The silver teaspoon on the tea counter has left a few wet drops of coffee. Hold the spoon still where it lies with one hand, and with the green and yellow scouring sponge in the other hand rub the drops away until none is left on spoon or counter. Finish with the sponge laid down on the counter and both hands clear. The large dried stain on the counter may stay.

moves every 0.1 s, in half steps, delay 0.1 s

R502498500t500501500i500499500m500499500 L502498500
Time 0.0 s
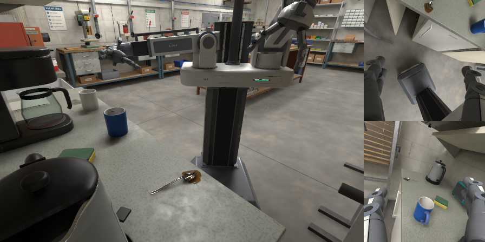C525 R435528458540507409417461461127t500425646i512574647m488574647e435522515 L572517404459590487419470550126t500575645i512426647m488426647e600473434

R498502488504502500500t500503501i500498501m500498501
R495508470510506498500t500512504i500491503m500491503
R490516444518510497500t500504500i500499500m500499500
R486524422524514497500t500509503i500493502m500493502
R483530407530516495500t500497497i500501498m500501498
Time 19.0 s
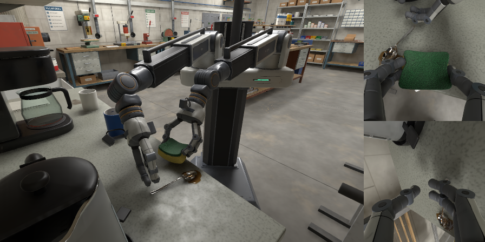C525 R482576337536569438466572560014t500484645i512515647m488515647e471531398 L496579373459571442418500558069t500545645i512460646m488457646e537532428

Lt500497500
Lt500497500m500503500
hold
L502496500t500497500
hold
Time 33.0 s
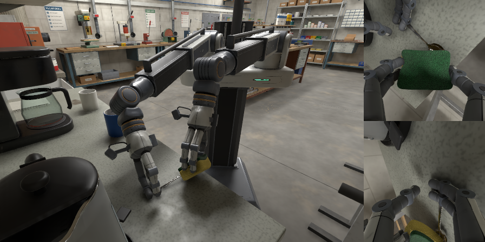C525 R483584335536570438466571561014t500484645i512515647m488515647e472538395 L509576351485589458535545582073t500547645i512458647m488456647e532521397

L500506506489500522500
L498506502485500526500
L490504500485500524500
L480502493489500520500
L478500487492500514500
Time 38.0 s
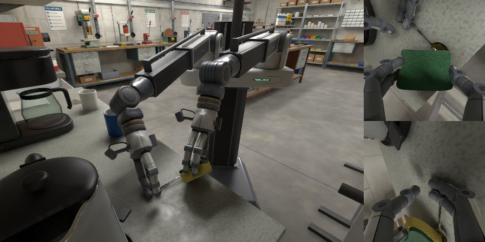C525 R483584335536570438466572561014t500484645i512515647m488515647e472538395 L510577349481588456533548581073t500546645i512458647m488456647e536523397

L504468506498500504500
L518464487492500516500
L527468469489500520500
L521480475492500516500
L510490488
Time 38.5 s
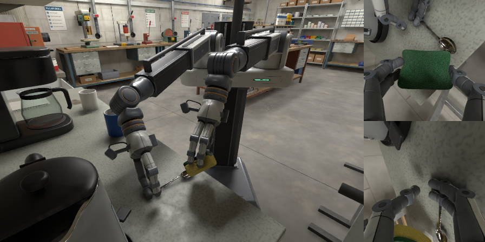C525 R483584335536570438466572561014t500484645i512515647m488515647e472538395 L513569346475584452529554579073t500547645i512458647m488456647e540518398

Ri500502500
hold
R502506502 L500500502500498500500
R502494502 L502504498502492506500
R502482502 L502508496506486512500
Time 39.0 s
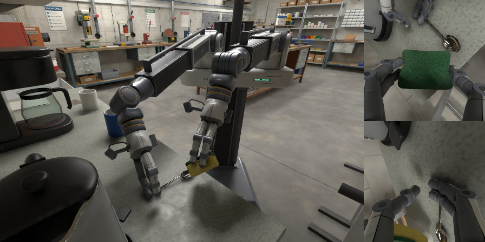C525 R483584335536570438466572561014t500484645i512515646m488515647e472538395 L514569346474583451528555579073t500547645i512458647m488456647e542518397

R500472502i500500501 L506510492507480518500
R500464502i500499500m500508501 L508510490509476522500
R500446502m500495499 L510510486511472524500
R500428506m500488497 L510508484511472524500
R496418512m500488497 L510504484509472524500
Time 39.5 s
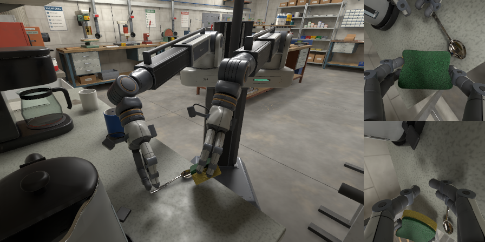C525 R483575335536570438466572561020t500484645i512515647m488526649e472532396 L515572343468582452501551586073t500547645i512458647m488456647e545521395

R494422516m500492498 L512502484509474524500
R494442514 L513500482511474524500
R496464512 L511500482511472524500
R498480506 L511500482511472524500
L513500482509472522500
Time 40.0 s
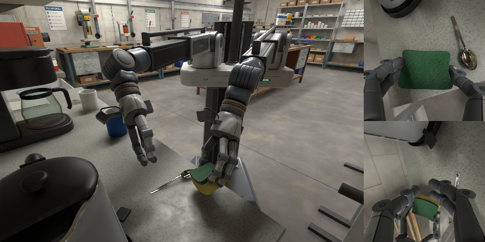C525 R481561338536570438466572561015t500484645i512515647m488515646e470518399 L517574338463579451470539587073t500547645i512458647m488456647e550524391

L511502482509472524500
L510506484509474524500
L510508486511474524500
L510512488511472522500
L506514490509472524500
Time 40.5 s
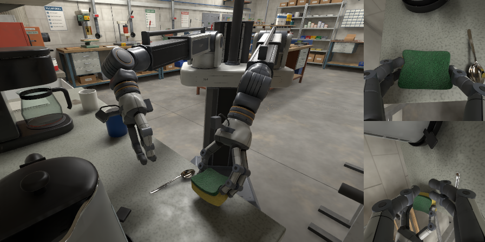C525 R481560338536570438466572561015t500484645i512515647m488515646e470518399 L520575333458575449443522579073t500547645i512458647m488456647e555527388

L506516492509472524500
L506516494509474524500
L504518496509474522500
L504518496508482514500
L504518498504492506500
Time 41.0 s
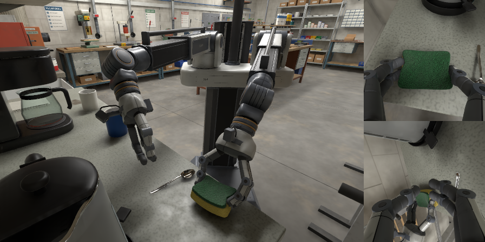C525 R481560338536570438466572561015t500484645i512515647m488515646e470518399 L521581331456571445423502564073t500547645i512458647m488456647e557534388

L504514498
L502512500
L502508500
L502504502i500504500
Lt500494500m500505500
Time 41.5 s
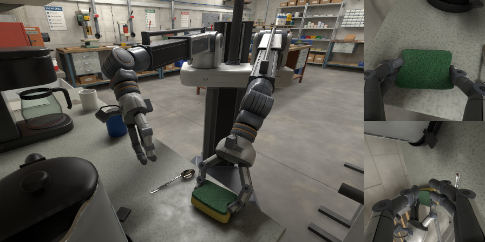C525 R481560338536570438466572561015t500484645i512515647m488515646e470518399 L521584330456571445422500562073t500547645i512458647m488456647e557537387

hold
Li500505500
hold
Li500504500
Lt500500501i500498501m500499501
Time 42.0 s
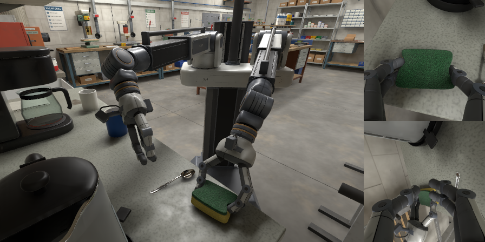C525 R481560338536570438466572561015t500484645i512515647m488515646e470518399 L521584330456571445422500562072t500547645i512458647m488456647e557538387

Lt500510501i500487501m500489501
Lt500516500i500481500m500482500
Lt500515500i500482499m500484499
Lt500510499
Lt500504499i500496499m500496499
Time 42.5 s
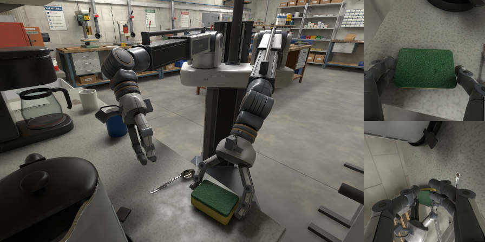C525 R481561338536570438466572561015t500484645i512515647m488515646e470518399 L521584330456571445422500562108t500563646i512439647m488439647e557538387

Lt500500499
Lt500499500
hold
L502494502
L502482502
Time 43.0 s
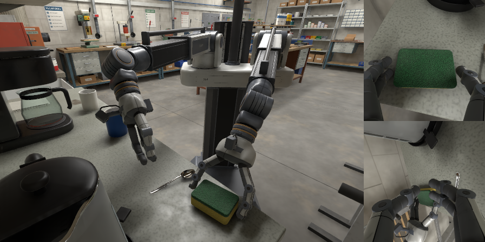C525 R481560338536570438466572561015t500484645i512515647m488515646e470518399 L521584330456571445422500562110t500564645i512437647m488437647e557538387

L504466506
L508446510
L512430514
L513422516
L515424518
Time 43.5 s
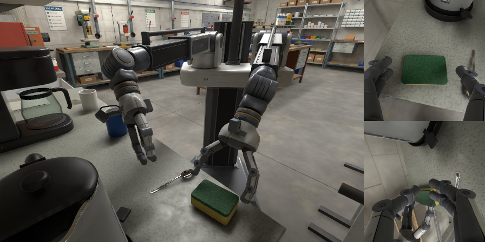C525 R481560338536570438466572561015t500484645i512515647m488515646e470518399 L523573332456571445422500562110t500564645i512437647m488437647e559529389

L517432519
L515440518
L512458514
L506472508
L504486504
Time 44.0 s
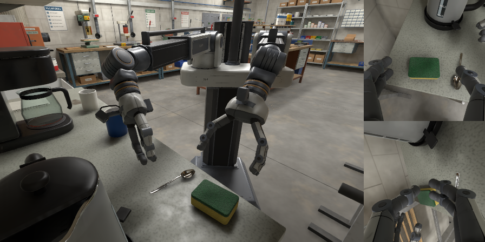C525 R481560338536570438466572561015t500484645i512515647m488515646e470518399 L526559336456571445422500562110t500564645i512437647m488437647e562516393

hold
hold
L500496502
hold
hold
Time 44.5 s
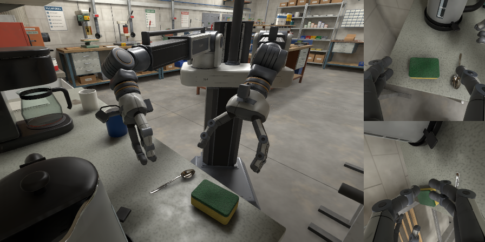C525 R481560338536570438466572561015t500484645i512515647m488515646e470518399 L526558336456571445422500562110t500564645i512437647m488437647e562515393

hold
L502494504
hold
hold
hold
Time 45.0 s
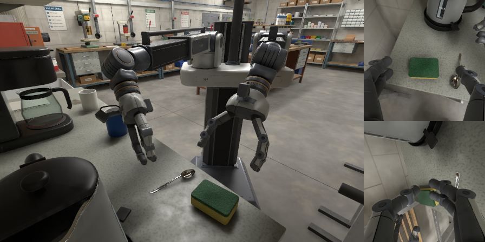C525 R481560338536570438466572561015t500484645i512515647m488515646e470518399 L526557337456571445422500562110t500564645i512437647m488437647e562515394

hold
hold
hold
hold
hold
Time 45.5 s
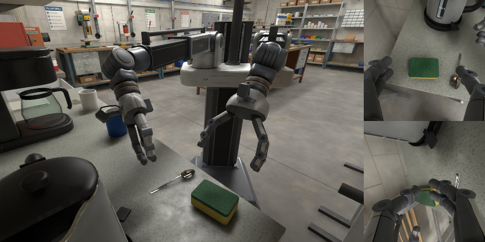C525 R481560338536570438466572561015t500484645i512515647m488515646e470518399 L526557337456571445422500562110t500564645i512437647m488437647e562515394

hold
hold
hold
hold
hold
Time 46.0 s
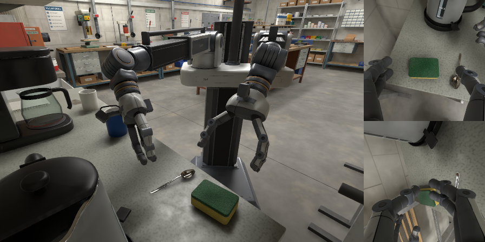C525 R481560338536570438466572561015t500484645i512515647m488515646e470518399 L526557337456571445422500562110t500564645i512437647m488437647e562515394

hold
hold
hold
hold
hold
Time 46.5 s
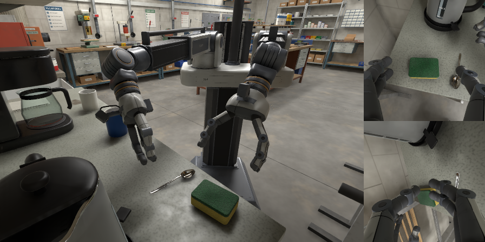C525 R481560338536570438466572561015t500484645i512515647m488515646e470518399 L526557337456571445422500562110t500564645i512437647m488437647e562515394

done
